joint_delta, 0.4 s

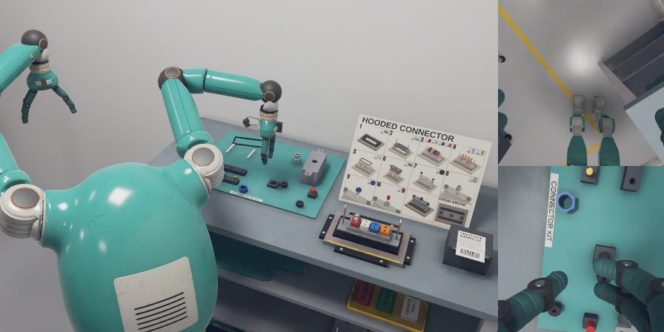R joints 130 28 94 125 66 84 94, 213 -517 148, -1 0 -100, 78 -63 -1, 22, tips 0 -20 146, 12 19 146, -12 19 147. L joints 128 45 -73 64 -72 109 -39, 552 98 274, 0 0 -100, 0 -100 0, 126, tips 0 75 145, 12 -74 147, -12 -74 147. Torso joints 435. Base. Camera -999 208 1031, 73 -40 -55, -46 -89 4

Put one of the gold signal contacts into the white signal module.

R467332537536557551722499t500500500i500500500m500500500 L500498500498500500500500
